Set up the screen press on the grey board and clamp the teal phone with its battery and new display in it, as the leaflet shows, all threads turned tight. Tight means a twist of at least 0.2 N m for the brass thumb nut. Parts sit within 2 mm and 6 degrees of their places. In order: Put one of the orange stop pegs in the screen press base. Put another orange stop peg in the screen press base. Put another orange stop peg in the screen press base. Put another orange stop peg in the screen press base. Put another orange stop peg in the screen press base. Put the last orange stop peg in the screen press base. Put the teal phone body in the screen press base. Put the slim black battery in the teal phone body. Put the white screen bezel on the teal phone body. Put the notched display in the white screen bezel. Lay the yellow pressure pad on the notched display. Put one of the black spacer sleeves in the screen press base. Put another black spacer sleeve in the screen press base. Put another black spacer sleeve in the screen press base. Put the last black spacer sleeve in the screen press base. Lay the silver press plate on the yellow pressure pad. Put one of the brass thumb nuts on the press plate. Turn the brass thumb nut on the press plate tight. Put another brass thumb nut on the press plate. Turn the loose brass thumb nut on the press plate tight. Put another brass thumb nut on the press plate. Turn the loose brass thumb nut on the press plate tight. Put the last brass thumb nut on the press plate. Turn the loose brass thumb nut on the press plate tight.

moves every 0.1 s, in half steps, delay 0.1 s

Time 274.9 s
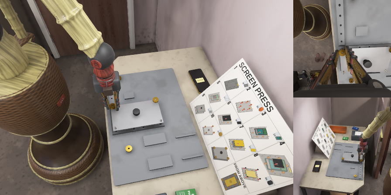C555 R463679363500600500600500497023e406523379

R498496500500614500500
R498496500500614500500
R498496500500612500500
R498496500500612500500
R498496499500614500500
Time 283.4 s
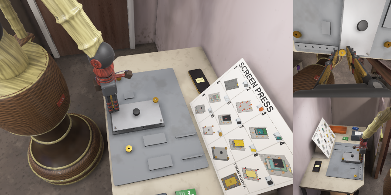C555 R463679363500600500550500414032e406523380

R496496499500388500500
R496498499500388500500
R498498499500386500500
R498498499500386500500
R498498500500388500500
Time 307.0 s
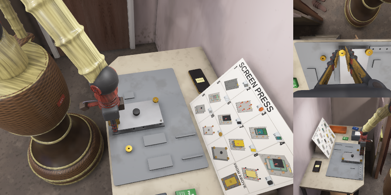C555 R467678338500600500497500600023e411526367

R500502498500610500500
R500502498500610500500
R500502498498608500500
R500502498498608500500
R500502498500608500500
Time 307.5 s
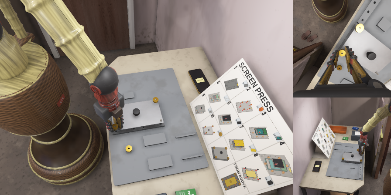C555 R467679339500600500582500558023e411526367

R499502496500610498500
R497502497498610500500
R497500497498608500500
R497500497498608500500
R497500497500608500500
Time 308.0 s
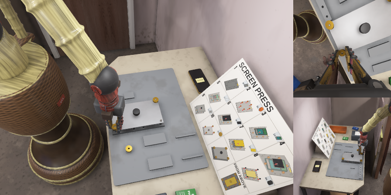C555 R468679339500600500593500464023e411526367

R497500497498608500500
R497500497498610500500
R498500499500610500500
R498500499500608500500
R498500499498600500510
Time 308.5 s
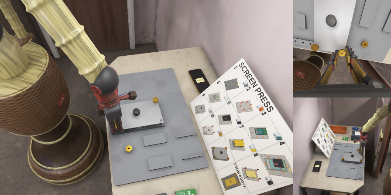C555 R468679338500600501522501402023e410526367

R496498499498566500509
R496498501500518500500
R496496501500460500500
R496496499500414500500
R498496500500392500500
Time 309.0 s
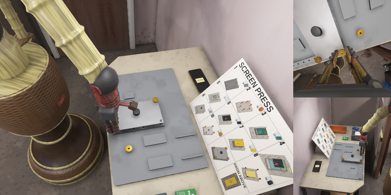C555 R467679338500600500505500400032e410526367

R498498500500388500500
R498496500500386498500
R498496500500386498500
R498496500500388500500
R498498500500388500500
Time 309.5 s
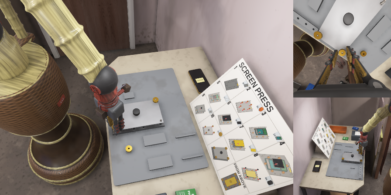C555 R467679339500600500588500453032e410526367

R500498500500388500500
R498496500500388500500
R498496500500388500500
R498496500500386500500
R498498499500386500500
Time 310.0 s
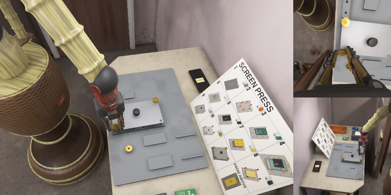C555 R467679339500600500586500551032e410526367

R498498500500388500500
R498498500500388500500
R498496500500388500500
R498496500500388500500
R498498500500388500500
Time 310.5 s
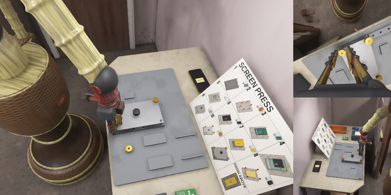C555 R467679339500600500501500600032e410526367

R498498500500386500500
R498498500500386500500
R498496500500388498500
R498496500500388498500
R498496500500388500500
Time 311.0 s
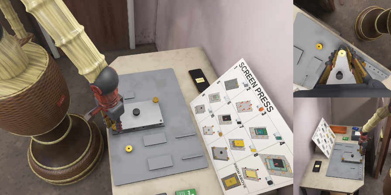C555 R467679339500600500415500552032e410526367

R498498500500388500500
R498498500500388500500
R498498500500388500489
R498496500500386500500
R498496500500394500500
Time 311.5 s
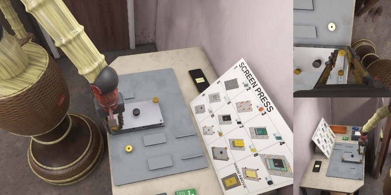C555 R467679338500600500411500454032e410526367

R498496500500434500500
R498498500500476500500
hold
hold
R498498499500500500500
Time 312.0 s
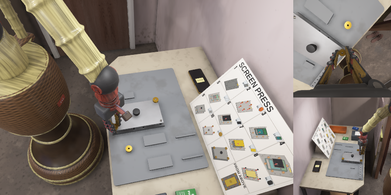C555 R468679339500600500436500423024e410526367

R498498499500500500496
Re511496495
hold
hold
R498498499500546498500
R498498499500592498500
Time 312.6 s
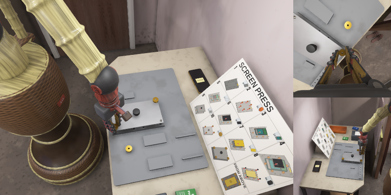C555 R468679339500600500428500431024e410526367

R498498499500612500500
R496498499500612502500
R496496499500614500500
R496496499500614500500
R496496501500614500500
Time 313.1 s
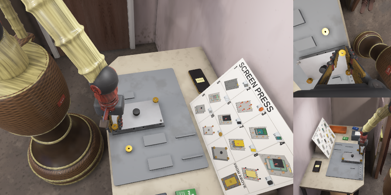C555 R468679338500600500403500526023e410526367

R496496501500612500500
R496496501500612500500
R496496501500614500500
R496496501500614500500
R496496501500614500500
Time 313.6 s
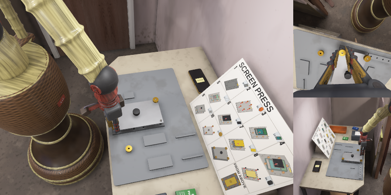C555 R468679338500600500472501596023e410526367

R496496501500612500500
R496496501500612500500
R498496500500614500500
R498496500500614500500
R498496500500612500500
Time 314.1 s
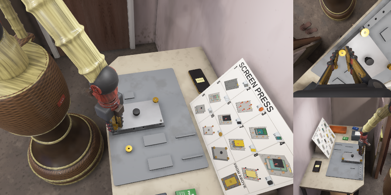C555 R467679338500600500568500573023e410526367

R498496500500612500500
R498496500500614498500
R498496500500614498500
R498496500500612500500
R498496500500612500500
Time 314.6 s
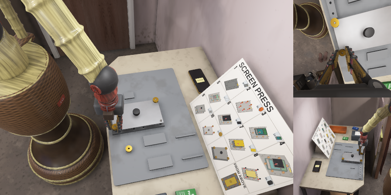C555 R467679338500600500598500480023e410526367

R498496500500614500500
R498496500500614500500
R498496500500612498500
R498496500500612498500
R498496499500612500500
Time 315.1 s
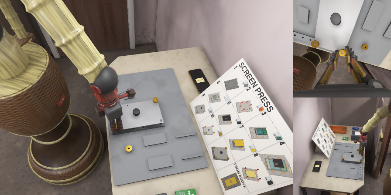C555 R467679339500600500533500406023e410526367

R498496499500606500510
R498496499500568500508
hold
hold
R498496499498500500500
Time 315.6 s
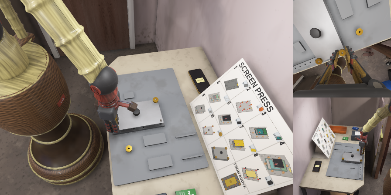C555 R467679338500600500483500401029e410526367

R498496500
R499496502500492500500
R499496502500454500500
R498498500500412500500
R498498500500392500500
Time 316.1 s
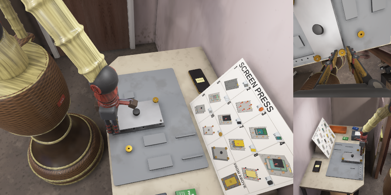C555 R467679339500600500515500401032e410526367

R498498500500388500500
R498496500500386500500
R498496500500386500500
R498496499500388500500
R498498499500388500500
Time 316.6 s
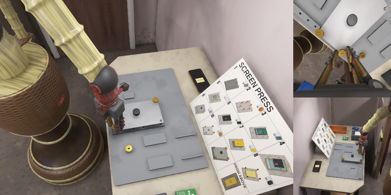C555 R467679338500600500592500461032e410526367

R498498500500388500500
R498498500500388502500
R498496500500388502500
R498496500500386500500
R498496500500386500500
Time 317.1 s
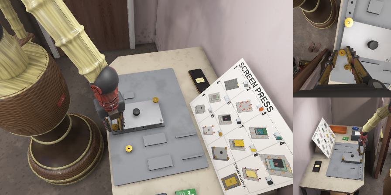C555 R467679338500600500581500559032e410526367

R498498500500388500500
R498498500500388500500
R498498500500388500500
R498496500500388500500
R498496500500388500500
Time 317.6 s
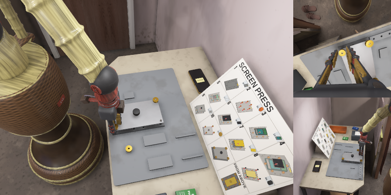C555 R467679338500600500491500600032e410526367

R498496500500388500500
R498498500500386500500
R498498500500386500500
R498498500500388500500
R498496500500388500500
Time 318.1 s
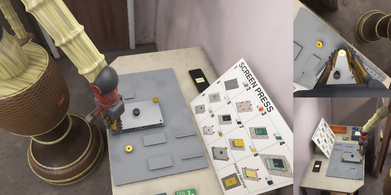C555 R467679338500600500410500544032e410526367

R498496500500388500500
R498496500500388500500
R498498500500388500489
R498498500500386500500
R498496500500394500500
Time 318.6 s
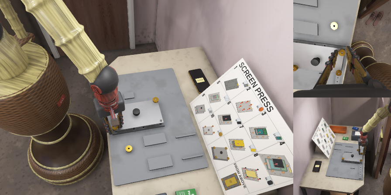C555 R467679338500600500416500445031e410526367

R498496500500434500500
R498496500500476500500
R496498499500496500500
hold
R496496499500500500496
hold
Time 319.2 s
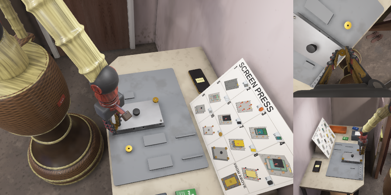C555 R468679339500600500436500423024e410526367

hold
R496496499500546500500
R496496499500592500500
R496496499500614500500
R496496499500614500500
R496496501500614500500
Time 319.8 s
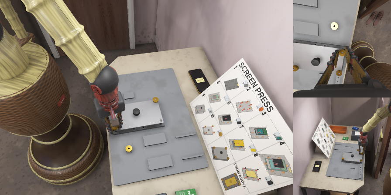C555 R468679338500600500401500484024e410526367

R496496501500616500500
R496496501500616500500
R496496501500614500500
R496496501500614500500
R496496501500616500500
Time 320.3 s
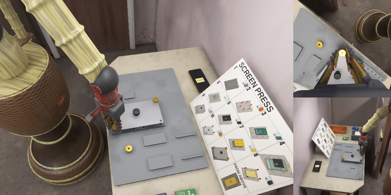C555 R468679338500600500435500576023e410526367

R496496501500616500500
R496496501500614500500
R496496501500614500500
R498496500500614500500
R498496500500614498500
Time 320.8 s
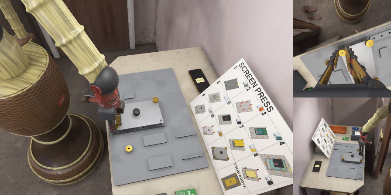C555 R467679338500600500533500594023e410527367

R499496502500614498500
R499496502500612500500
R498496500500612500500
R498496500500612500500
R498496500500614498500
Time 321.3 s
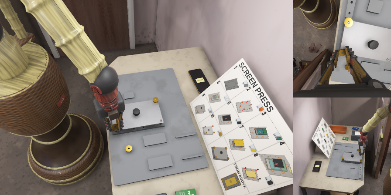C555 R467679338500600500598500521023e410527367

R498496500500614498500
R500496500500612500500
R500496500500612500500
R498496500500612500500
R498496500500612498500
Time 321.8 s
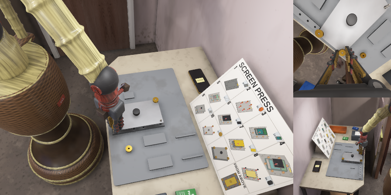C555 R467679339500600500568500427023e410527367

R498494499500614498500
R498494499500614500500
R498494499498604500510
R498494499498566500508
R498494499500526500500
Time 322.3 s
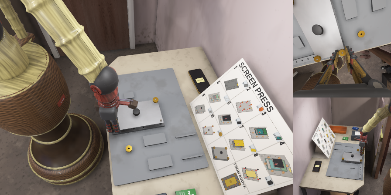C555 R467679339500600500485500401023e410527367

hold
hold
hold
R499498502500492500500
R499498502500454500500
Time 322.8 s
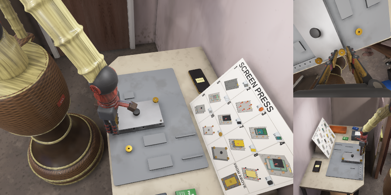C555 R467678338500600500485500401032e410526367

R498498500500412500500
R498498500500392500500
R498498500500388500500
R498496500500386500500
R498496500500386500500
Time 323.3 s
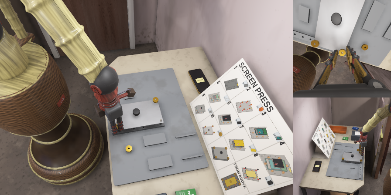C555 R467679339500600500569500428032e410527367

R498496500500388500500
R498498500500388500500
R498498499500388500500
R498498499500388500500
R498496500500388500500
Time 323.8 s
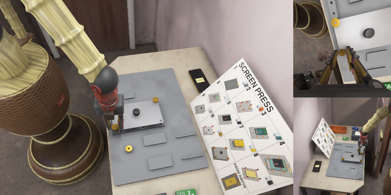C555 R467679338500600500598500522032e410527367

R498496500500388500500
R498496500500388500500
R498498500500386500500
R498498500500386500500
R498496500500388500500
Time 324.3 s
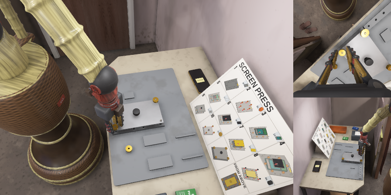C555 R467679339500600500531500595032e410527367

R498496500500388500500
R498496500500388500500
R498498500500388500500
R498498500500388500500
R498498500500386500500
